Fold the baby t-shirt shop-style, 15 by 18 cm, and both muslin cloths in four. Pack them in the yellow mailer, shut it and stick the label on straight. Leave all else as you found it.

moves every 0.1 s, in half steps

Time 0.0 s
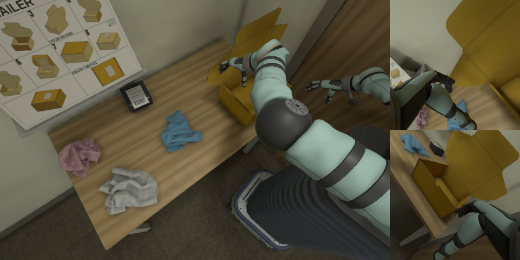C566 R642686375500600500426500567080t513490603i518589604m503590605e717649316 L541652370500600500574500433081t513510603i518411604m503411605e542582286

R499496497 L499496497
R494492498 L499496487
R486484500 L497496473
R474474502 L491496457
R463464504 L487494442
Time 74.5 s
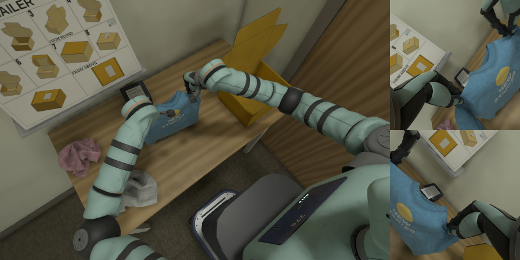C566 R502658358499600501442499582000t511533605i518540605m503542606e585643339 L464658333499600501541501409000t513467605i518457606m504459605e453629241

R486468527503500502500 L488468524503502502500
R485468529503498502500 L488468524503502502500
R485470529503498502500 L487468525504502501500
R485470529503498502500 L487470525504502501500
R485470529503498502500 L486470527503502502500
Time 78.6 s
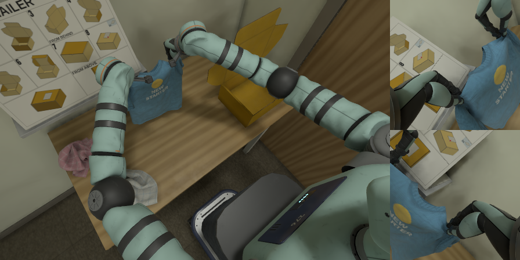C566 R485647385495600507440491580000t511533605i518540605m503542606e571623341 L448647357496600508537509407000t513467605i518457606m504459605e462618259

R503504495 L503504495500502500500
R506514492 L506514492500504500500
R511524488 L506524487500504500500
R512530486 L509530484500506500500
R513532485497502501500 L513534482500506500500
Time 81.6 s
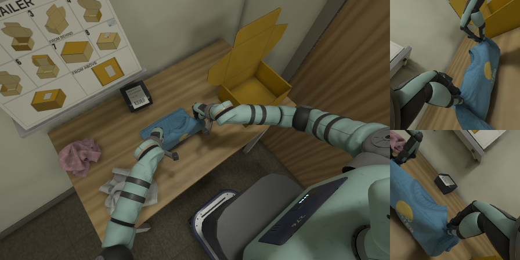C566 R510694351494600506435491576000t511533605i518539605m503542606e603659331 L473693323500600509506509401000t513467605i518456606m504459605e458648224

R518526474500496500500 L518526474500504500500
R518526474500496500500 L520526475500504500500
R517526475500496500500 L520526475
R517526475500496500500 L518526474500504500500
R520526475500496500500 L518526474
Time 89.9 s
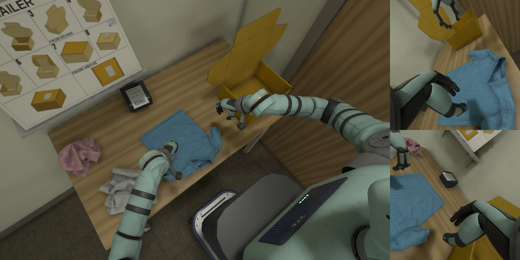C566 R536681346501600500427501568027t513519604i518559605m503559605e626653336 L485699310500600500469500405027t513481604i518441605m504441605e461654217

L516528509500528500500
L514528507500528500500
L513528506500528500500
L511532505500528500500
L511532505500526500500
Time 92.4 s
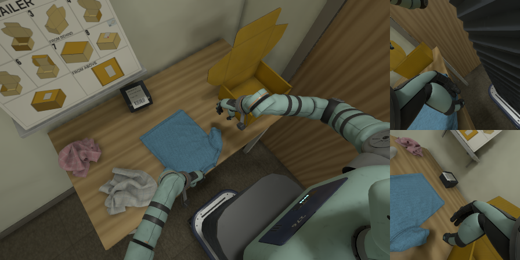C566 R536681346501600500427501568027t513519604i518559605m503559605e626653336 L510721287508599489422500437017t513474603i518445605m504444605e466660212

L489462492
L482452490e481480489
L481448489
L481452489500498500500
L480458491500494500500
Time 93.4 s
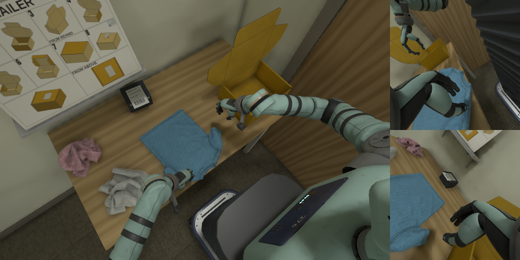C566 R536681346501600500427501568027t513519604i518559605m503559605e626653335 L498701283507599493438499422026t513480604i518441605m504441605e456649201

L467474502502474504500
L463474504502474504500
L463476504502476504500
L462478505504476505500
L458478508504474505500
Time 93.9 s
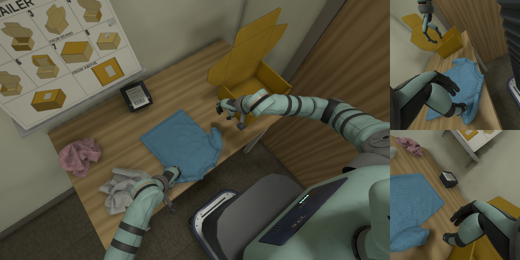C566 R536681346501600500427501568027t513519604i518559605m503559605e626653336 L488695284505600496456499410026t513480604i518441605m504441605e454645196

L455480508502474504500
L454482510502476504500
L452484510503476507500
L453486511503476507500
L462490510502480504500
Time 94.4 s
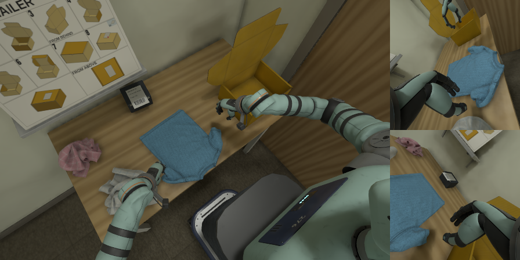C566 R536681346501600500427501568027t513519604i518559605m503559605e626653336 L475691287501600499479499402026t513480604i518441605m504441605e453642194

L471492507502486501500
L486496503502492501500
Le506508499
hold
hold
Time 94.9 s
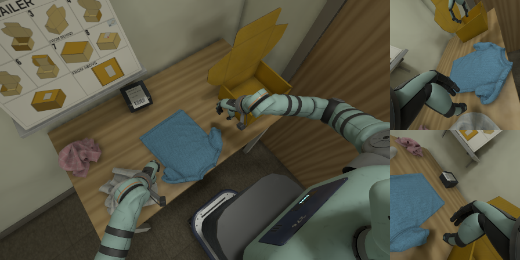C566 R536680346501600500427501568027t513519604i518559605m503559605e626653335 L471691288501600500486500401026t513480604i518441605m504441605e454642193

R502496497500496500500t500499500i500502500m500502500 L508492513499504502500t500501500i500499500m500499500
R502494497502490501500 L514488529499506502500
R503492495501484503500 L521486544500508500500
R503492492499480502500t500499500 L527482555500512500500
R503490492500478500500 L529480559502514501500
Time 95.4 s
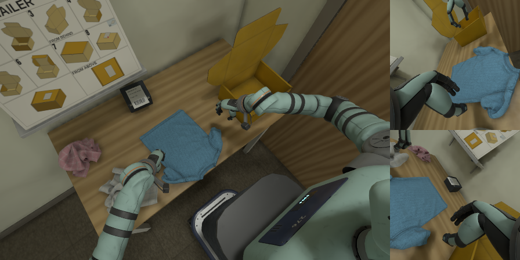C566 R536679345500600500419500558030t513518604i518561605m503561605e628651336 L475688299500600499478499402028t512481604i518440605m503440605e453644204

R503490492500476500500 L529478559502512501500
R501490491500476500500 L529478559500512500500
R501490491500478500500 L529480559500514500500
R501490491500478500500 L528480561502514501500
R503488492500478500500 L527478560503512499500
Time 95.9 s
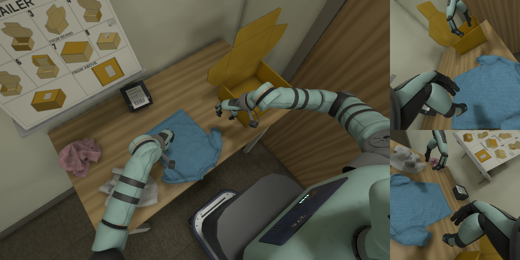C566 R536678343500600500409500541030t512518604i518561605m503561605e631647339 L482683315499600499467499406028t512481604i518440605m503440605e454643223

R503488492499478502500 L528478558501512498500
R501490491499478502500 L529480559500512500500
R501490491500478500500 L529480559502512501500
R501490491500478500500 L528478558502512501500
R501490491500478500500 L528478558502512501500
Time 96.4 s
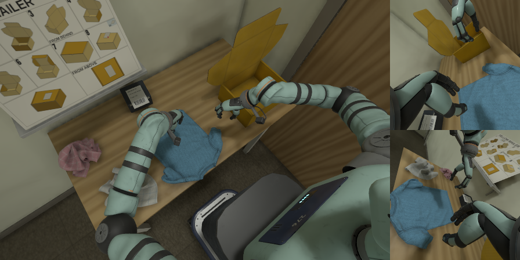C566 R537675342500600500402500520030t512518604i518561605m503561605e632644341 L489679332500600499456499410028t512481604i518440605m503440605e459640242

R501490491500478500500 L528480558502512501500
R501490491500476500500 L528480558500512500500
R501490491500478500500 L526480557500512500500
R501490491499482502500 L521482546503510499500
R502492494500488500500 L516486530503508499500
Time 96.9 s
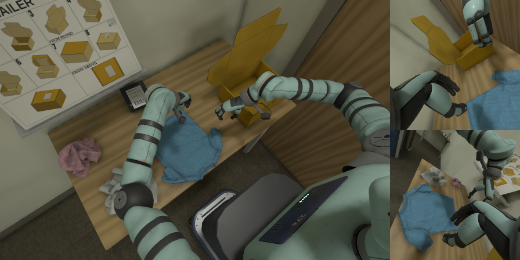C566 R537673340499600500400499499030t512518604i518561605m503561605e633641342 L496674349500600499445499416028t512481604i518440605m503440605e469634258

R501494496500494500500 L508492513
hold
hold
hold
R499498497 L499496497
R499498497
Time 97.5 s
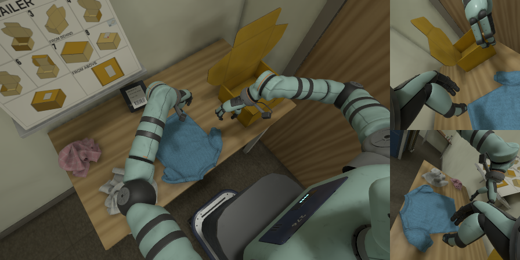C566 R537673340499600500400499497030t512518604i518561605m503561605e633640343 L496673351500600500445500417028t512481604i518440605m503440605e470633261

R498498496 L499496497
L498496496
hold
hold
hold
R499500497 L499500497
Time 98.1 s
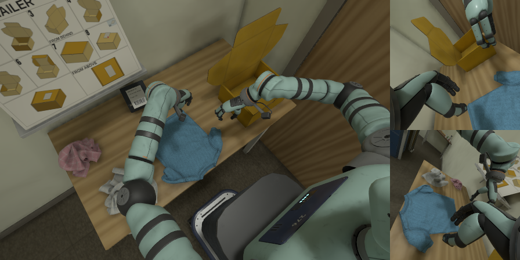C566 R537673340499600500400499497030t512518604i518561605m503561605e633641343 L496673350500600500445500417028t512481604i518440605m503440605e470633260

R499510497e500500510 L499510497e503520502
R499524497e500504517 L499524497e501536503
R499536497e499516519 L499538497e497546505
R500544500e501524516 L498544499e495548504
R501548498e500528514 L499548497e495550504
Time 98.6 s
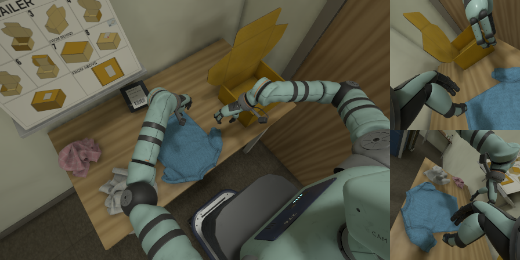C566 R537682340499600500400499497030t512518604i518561605m503561605e633644346 L496682351500600500445499417028t512481604i518440605m503440605e470643261

R499544497e498530513 L499544497500500500500e495548504
R499538497500500500500e496532512 L501538496e494546505
R499536497e496532512 L501534496e492544504
R501534496e496530512 L501532498500500500500e491542506
R499534497e496530512 L499534497e490542508
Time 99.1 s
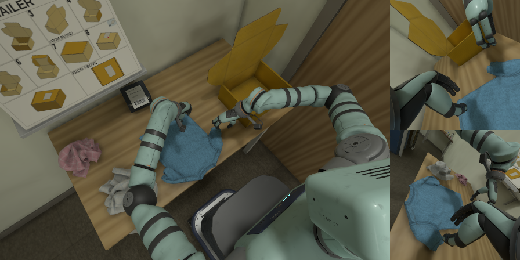C566 R537694340499600500400499497030t512518604i518561605m503561605e633652349 L496694351500600499445499417028t512481604i518440605m503440605e467656261

R501534498e496532512 L499536497e489544505
R499534497e496532512 L499536497e488544506
R499536497e495532514 L499534497e488544506
R499536497e495534514 L499536497e488544506
R499534497e495532514 L499534497e485542507
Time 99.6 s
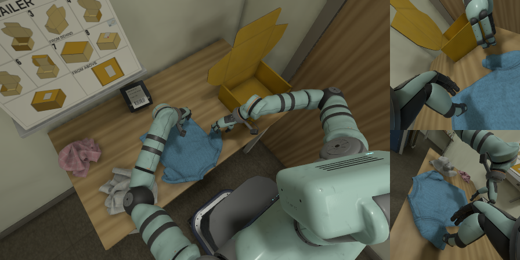C566 R537705340499600500400499497030t512518604i518561605m503561605e633661352 L496706351500600499445499417028t512481604i518440605m503440605e464668262

R501532498e496528517 L499530497e483540507
R501524498e496524519 L502522497e482538509
R499510497e497512515 L502508497e485522507
Re497500508 Le493504503
L501494496502500501500
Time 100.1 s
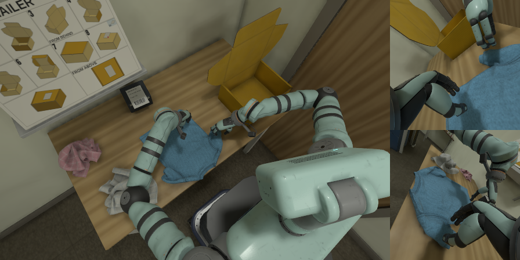C566 R537711340499600500400499497030t512518604i518561605m503561605e632665356 L496711351500600499445499417028t512481604i518440605m503440605e459675264

R502498494
L499500497
hold
L498500503
L499498516500502500500
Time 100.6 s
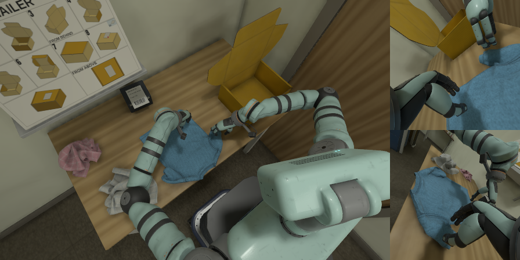C566 R537711340499600500400499497030t512518604i518561605m503561605e632665356 L496711351499600500445499417028t512481604i518440605m503440605e459675264

L498500528500504500500
R501502498500498500500 L498502542501504498500
R500504500 L495502550501504498500
R498506499501498498500 L496506548500506500500
R499508497501498498500 L498508542500506500500
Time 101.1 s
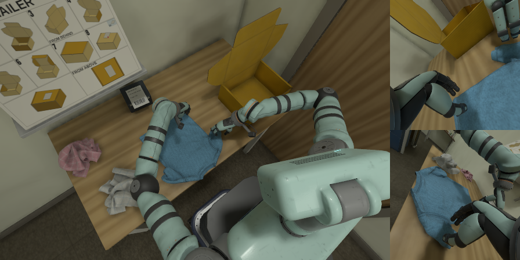C566 R537712340500600500400500496030t512518604i518561605m503561605e632666356 L495712363500600499441499419028t512481604i518440605m503440605e468671274

R499510497500498500500 L497510537502506501500
R499510497500498500500 L497512529503506499500
R499512497 L498512523503506499500
R499514497500498500500 L499514516502504501500
R499516497 L498518506500504500500
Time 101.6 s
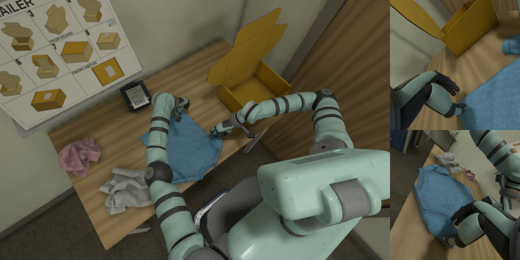C566 R537716340500600500400500494030t512518604i518561605m503561605e632668355 L494716371501600500437500423028t512481604i518440605m503440605e478667282

R499520497 L500520500500504500500
R499528497 L502526497
R499532497 L501532496
R499528497 L499528494
R501520498 L499518494
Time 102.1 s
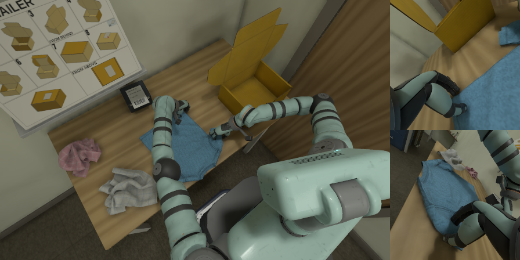C566 R537724340500600500400500494030t512518604i518561605m503561605e632673353 L494724372501600500435500424028t512481604i518440605m503440605e484668285

L502506494
hold
hold
R499498497501498498500
hold
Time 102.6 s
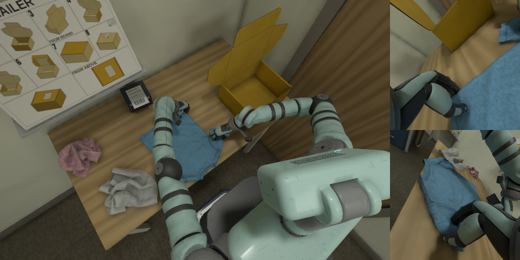C566 R537725340501600500400501493030t512518604i518561605m503561605e632673353 L494725372500600500435500424028t512481604i518440605m503440605e485668285

R499498497500500500500 L500496493
hold
hold
Rm500499500 Lt501500501
L502496494
hold
